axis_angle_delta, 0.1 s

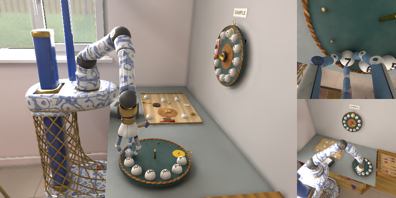R 286 -467 51, 1 -1 -100, -17 -99 0, 32, tips 0 -22 145, 22 13 145, -21 13 145. Base. Camera 259 -1326 660, 11 92 -38, 99 -11 3

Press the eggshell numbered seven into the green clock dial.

position: 0.0 0.0 0.7; rotation: 0.83 0.39 -0.39 0.2; gripper: 3.3; thumb: 0.0 -0.1 0.0; index: 0.1 0.0 0.0; middle: 0.0 0.0 0.0
base: 0.0 0.0 0.0
